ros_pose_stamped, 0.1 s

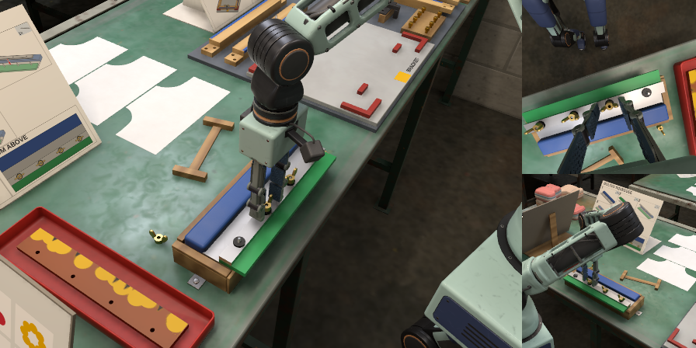R 403 176 914, 0 0 -100, -25 97 0, 44. Base. Camera 12 571 1520, 51 -49 -70, -65 -75 5
pose: {position: {x: 0.4025, y: 0.1764, z: 0.9138}, orientation: {x: 0.124, y: -0.992, z: 0.000, w: 0.001}}
gripper: {position: 0.0441}
base: {forward: 0.0000, left: 0.0000, turn_left: 0.000}

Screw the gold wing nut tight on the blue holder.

pose: {position: {x: 0.4024, y: 0.1765, z: 0.9141}, orientation: {x: 0.363, y: -0.932, z: 0.000, w: 0.002}}
base: {forward: 0.0000, left: 0.0001, turn_left: 0.000}
